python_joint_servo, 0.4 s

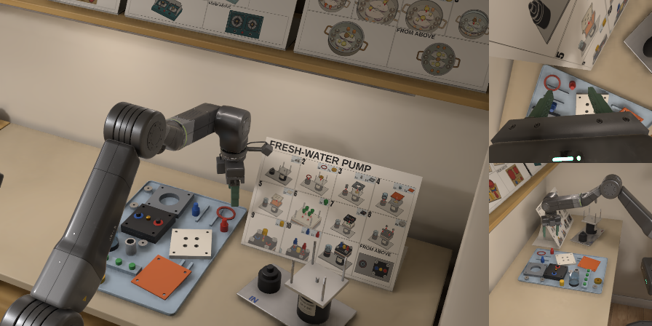R joints 12 60 45 0 73 59, 724 -208 130, 3 -2 -100, -94 -33 -3, 68. Torso joints 532. Base. Camera -711 -540 1219, 81 17 -56, 23 -97 4
arm.servo_j([0.206, 1.040, 0.784, -0.008, 1.278, 1.030])
arm.gripper.move(0.068)
torso.move(0.532)
base.move(0.000, 0.000, 0.000)

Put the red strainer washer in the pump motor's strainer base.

arm.servo_j([0.157, 1.197, 0.563, -0.019, 1.330, 1.213])
